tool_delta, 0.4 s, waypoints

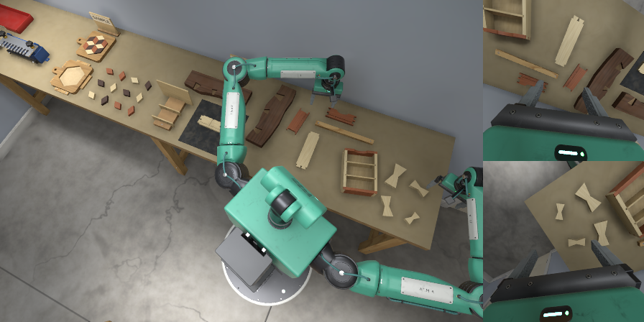R 705 1167 312, 0 100 0, -73 0 68, 110. L 273 1113 721, -5 100 -7, -98 -3 19, 80. Base. Camera 2204, -7 92 38, 100 7 0

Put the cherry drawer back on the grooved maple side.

R500500500 L465517535492509427500 B500500500
